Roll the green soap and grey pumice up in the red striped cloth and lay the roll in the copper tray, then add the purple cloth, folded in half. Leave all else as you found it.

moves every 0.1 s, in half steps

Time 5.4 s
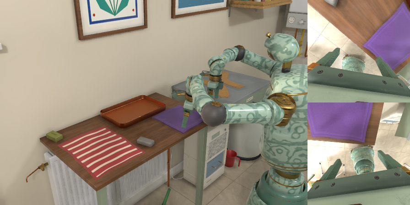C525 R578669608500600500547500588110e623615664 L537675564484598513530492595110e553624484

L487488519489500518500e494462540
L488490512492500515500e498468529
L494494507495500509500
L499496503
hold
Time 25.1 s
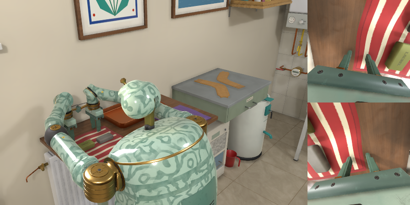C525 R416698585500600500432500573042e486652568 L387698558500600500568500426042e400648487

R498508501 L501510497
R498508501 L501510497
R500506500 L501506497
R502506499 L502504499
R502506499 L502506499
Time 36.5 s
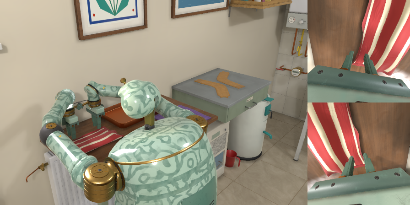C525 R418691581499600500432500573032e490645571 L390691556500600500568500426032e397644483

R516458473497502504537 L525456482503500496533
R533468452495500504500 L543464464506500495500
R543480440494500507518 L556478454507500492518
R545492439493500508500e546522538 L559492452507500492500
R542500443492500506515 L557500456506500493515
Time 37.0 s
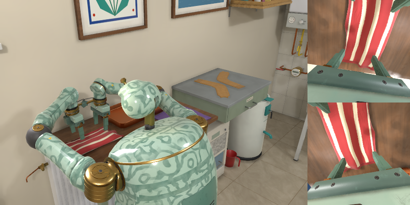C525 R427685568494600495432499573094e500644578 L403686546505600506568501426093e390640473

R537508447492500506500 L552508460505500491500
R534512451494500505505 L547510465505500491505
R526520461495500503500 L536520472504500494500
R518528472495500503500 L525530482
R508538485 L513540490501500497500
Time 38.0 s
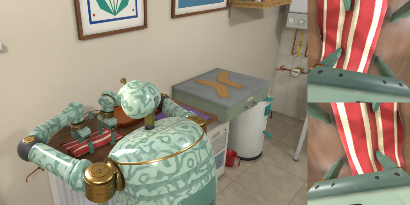C525 R434698558490599490432500574100e507657583 L412698539510599510568500426100e383648465

hold
hold
R502498499500500500460 L502498499500500500460
R502498499500500500460 L502498499500500500460
R499498498500500500460 L502498499500500500460
R499500498500500500474 L500500500500500500490
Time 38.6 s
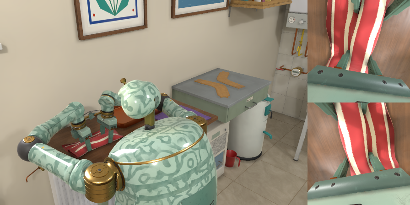C525 R434698558490599490432500574058e507657583 L412698539510599510568500426049e383648465

L499500498500500500495
R502500499
hold
R502500499500500500496
R504490498 L503488496500498500500
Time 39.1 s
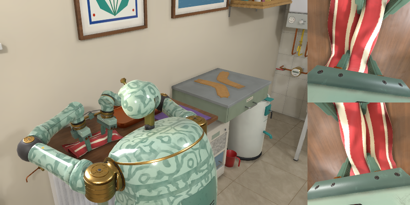C525 R434698558490599490432500574045e507657583 L412698538510599510568500426049e383648465

R506470495500498500500 L507470492
R510448489502496499500 L514448487500496500500
R517436483502494499500 L519434480500496500500
R524434476500494500500 L526432470500494500500
R531438468500494500500 L535438462500494500500
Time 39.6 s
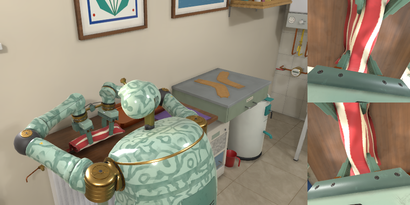C525 R438684554490599490429500571045e508650583 L417684533510599511571500430049e384639462

R537446461500492500500 L543446456498492501500
R543454456500492500500 L547454449498492501500
R547458454500492500500 L552458445500492500500
R546462452499490498500 L553460444499492498500
R537470461 L541468455499494498500
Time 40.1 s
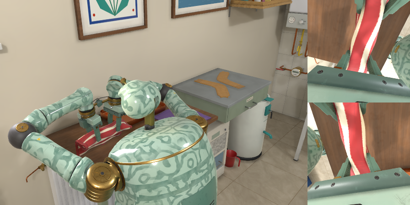C525 R449672542491599490424500565045e511643584 L429673520509599511576501435049e385627455

R519484480 L520484477
hold
hold
hold
hold
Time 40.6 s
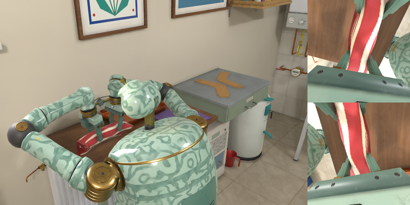C525 R450671541491599489424500565045e511642583 L431672519509599511576500435049e385626454

hold
hold
hold
hold
hold
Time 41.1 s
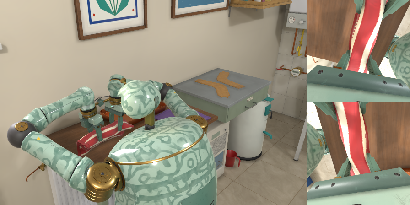C525 R450671541491599489424500565045e511642583 L431672519509599511576500435049e385626454

hold
hold
hold
hold
hold
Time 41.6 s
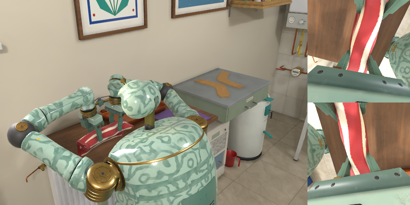C525 R450671541491599489424500565045e511642583 L431672519509599511576500435049e385626454

hold
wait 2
B500496500
B501488500
B503477500
B504468500
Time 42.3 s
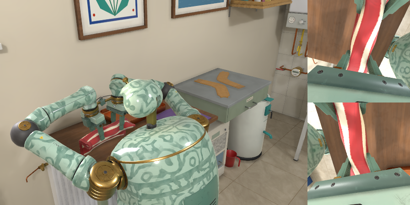C525 R453671544491599489424500565045e514642587 L434672522509599511576500435049e388626457

B505459500
B505451500
B506444500
B507438500
B507435500
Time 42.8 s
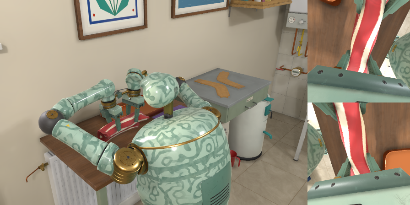C525 R468671562491599489424500565045e531642608 L449672540509599511576500435049e405626478

B508432500
B508430501
B508429501
B507431500
B507434500
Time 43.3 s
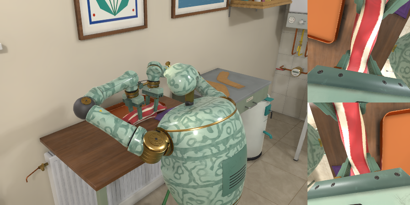C525 R494671593491599489424500565045e555642636 L475672571509599511576500435049e429626506

B507438500
B507443500
B506450500
B504458500
B503467500
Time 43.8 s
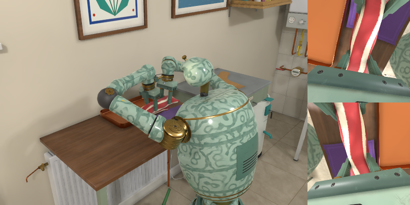C525 R511671614491599489424500565045e574642658 L493672592509599511576500435049e448626528

B503476500
B502485500
L498498496500498500500
hold
hold
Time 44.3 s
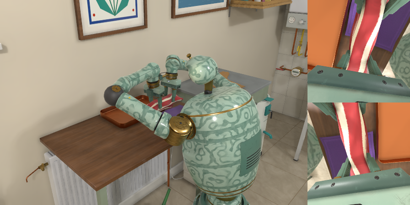C525 R517671620491599489424500565045e578642663 L498672598509599511577500436049e453625533

hold
hold
hold
hold
hold
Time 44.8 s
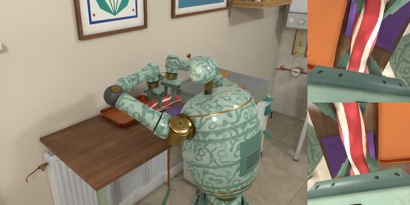C525 R517671620491599489424500565045e578642663 L498672598509599511577500436049e453625533

hold
hold
hold
hold
hold
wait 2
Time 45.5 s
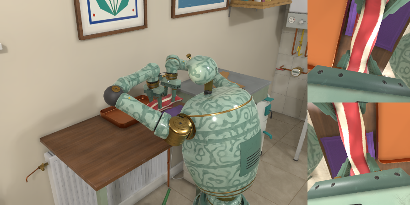C525 R517671620491599489424500565045e578642663 L498672598509599511577500436049e453625533

R474514497500506500500 L470514501500506500500
R446530494500510500500 L438530505500512500500
R430538497503512501500 L422538508500512500500
R434536504504512503500 L425536510502512504500
R441534516504508505500 L435534521504508505500
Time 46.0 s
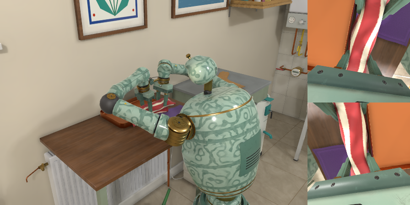C525 R505679620490599491429500571045e570646660 L484679600510599510571500429049e448634530

R442532532505506506500 L439532535505506506500
R440528546506504508500 L439526548508502507500
R440520557509502509500 L441518558509500509500
R442512560510500511500 L443510562509500509500
R441506563510500511500 L443506562511500508500
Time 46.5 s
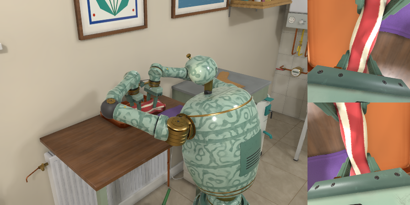C525 R489685632484599497432491573045e564648657 L468686613504599515568508427049e448642535

R439508564509498509500 L441508563511500508500
R438510562508500507500 L443510562509498509500
R444512559508500507500 L446512558508498507500
R448514555508500507500 L452514553507500506500
R454516548505500506500 L457514549507500506500
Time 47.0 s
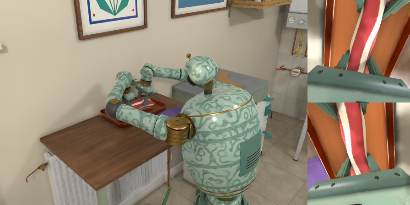C525 R474689648479598503432483572045e557649651 L453690628499598521567516428049e451648545

R459516544504500505500 L461516545
R464516537504500505500 L468514539504500505500
R469516532 L471516533
R476516524 L479514525
R482514517 L485512520503498501500
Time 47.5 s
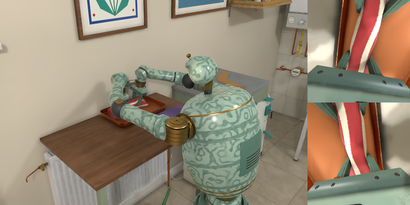C525 R465694658476597505433480571045e549651644 L444695638496597523567520428049e456652554

R491508509 L494506511
R497502504501500502512 L499500503503500501512
L502498499
L502498499
hold
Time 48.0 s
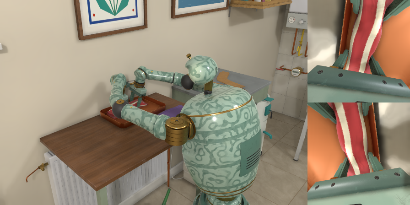C525 R464695659476597505433479571057e548651642 L443696639496597525567521429061e457653555

hold
hold
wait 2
R511470495 L504470489
R520444491501500497500 L509444481497500499500
R536436479500500496500 L522436466495500498500
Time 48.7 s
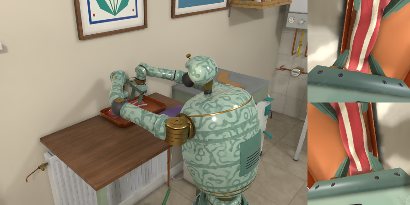C525 R466690659476597505433479571057e549648644 L444690638496597524567520429061e456650554

R549450464498500490500 L535450453490500498500
R566468452496502486500 L554466442486498498500
R580480445497502484500 L572480438483498497497e488462464
R597490453497502484500 L589488445484500499500e494466478
R607496464496502486497 L598496459488502497500e501470488
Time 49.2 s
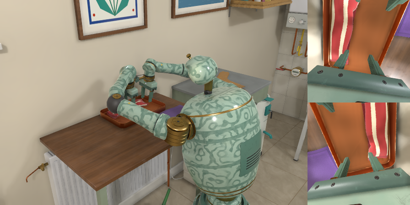C525 R486682646487599504432489572057e561642653 L462682623497599513568511427058e453641546

R610502475495502489500 L604502472489502496500e508476503
R613504482496502491500 L606502477490500498497
R614504484497502493500 L608504481492500497500
R614504484498502492500 L609504482492502497500
R613504482498500492500e578514530 L608504481492502497500
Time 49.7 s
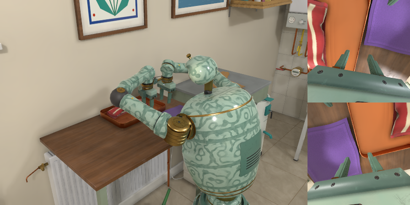C525 R515682641493600502433494574054e582643665 L489683617499600506567505426055e457635549

R613504482496500491497 L605504480493502499496
R611506483496502491500 L605504480495502498500
R611508482498502492500 L605506480495502498500
R599516476499502494500 L594516474495500498500
R585526469497502495500 L579528470
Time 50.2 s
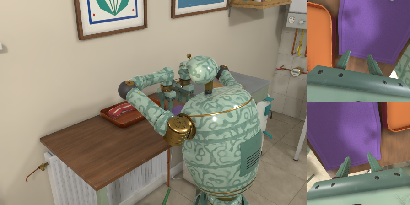C525 R543685636498600501434498575051e603647670 L515686611499600501567501426051e465629557

R564538466 L557538467497502499500
R544546466 L540546468
R528546474 L525544477499500498500
R515540484 L514538487
R506522493 L506524493
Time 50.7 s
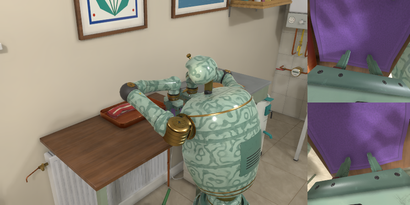C525 R551696630500600500434500575051e609655670 L523697605500600500567500425051e467633561

R501508497
R501500497
hold
L500500500
R498506501 L502506499
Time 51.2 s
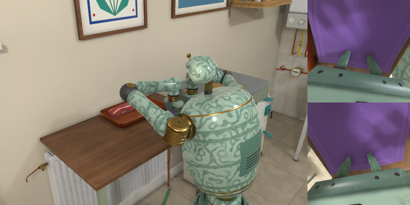C525 R551697629500600500434500575051e609656670 L523698605500600500566500425051e466634561

R498512501 L503512496
R498510501 L503510496
R500504500 L501506497
R500504500500500500497 L502504499500500500497
R500504500500500500490 L502504499500500500490
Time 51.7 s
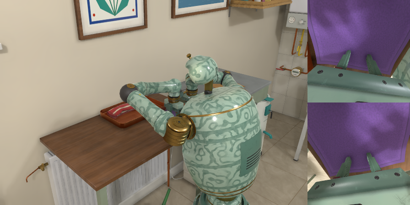C525 R551699630500600500434500575041e609657670 L523699605500600500566500425041e466635561

R502502499500500500490 L500504500500500500490
R502502499500500500490 L500502500500500500490
R502504499499500498490 L500502500500500500490
R502504499499500498490 L500504500500500500490
R502502499500500500490 L500504500500500500490
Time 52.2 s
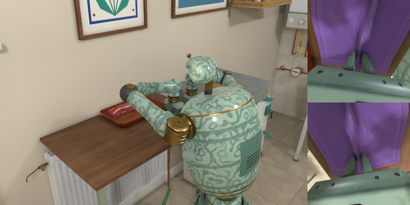C525 R551699630500600500434500575018e609657670 L523699605500600500566500425019e466635561

R502504499500500500490 L500502500500500500490
R500504500500500500491 L500502500500500500491
R500502500500500500494 L499504498500500500494
R500502500500500500495 L499504498500500500495
hold
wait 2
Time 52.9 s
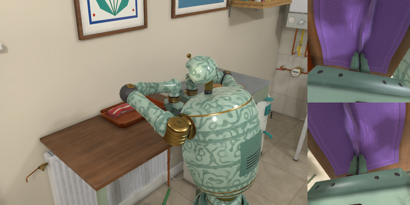C525 R551699630499600500434500575005e609657670 L523699605500600501566500425004e466635561

R500504500500500500490 L500502500498500501490
hold
L499504498
hold
hold
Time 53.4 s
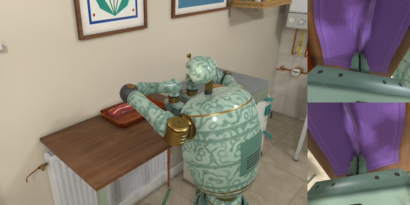C525 R551699630499600500434499575004e609657670 L523699605500600500566500425004e466635561

R500476500 L500476500
R498446501503498501500 L501446502503498501500
R496420500505498502500 L501420502504498505500
R493410499506500504500 L496408502505500506500
R481410502507500506500 L482408504507500506500
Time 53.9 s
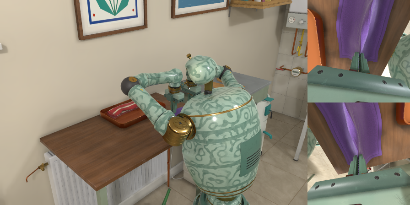C525 R549681630497600503433495574004e607648670 L522682606497600503567504426004e469624558

R462414504508498507500 L462414504507498506500
R438424505507496506500 L439424502508498507500
R418434503507496506500 L420434500505496506500
R404448498 L406448497504496505500
R398460495 L398460495
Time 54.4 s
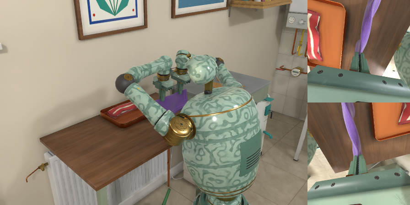C525 R530664631494600508432490573004e593633665 L503665606493599508568510428004e464616546

R393472493 L395472492
R392480491 L394480490
R397488493 L400488494498500501500
R404496498499498503500 L407494499
R417508506498500501500 L417506508500498500500
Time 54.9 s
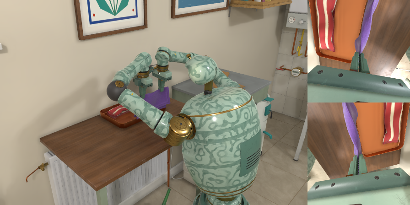C525 R504660630494600507432491572004e571627655 L477661605494600507568509427004e456620535

R430518511 L430518511500498500500
R449532513500500500500 L450530512
R465546514 L467542513498500501500
R474554519497498499500 L475552518497500499500
R473556523496498497500 L476554524496500497500
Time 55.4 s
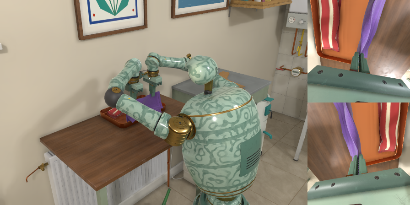C525 R492671634496600505431494572004e562632651 L466672609495600505568506427004e452629537

R471554529496500495500 L471552529496500495500
R467552533494500496500 L469552532496500495500
R468552535494500496500 L468552535496500495500
R468550535496500495500 L468550535496500495500
R471548531496500495500 L471548531496498495500
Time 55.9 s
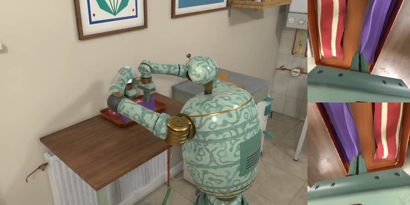C525 R484685643501600500432501573004e555640648 L457686618501600499568499427004e453639546

R472544526496500495500 L475544527496498495500
R478540524496500495500 L479540525496500495500
R482534519496500497500 L483534521496500497500
R490520511497500499500 L490522511
R496506502500500500514 L497506504500500500514
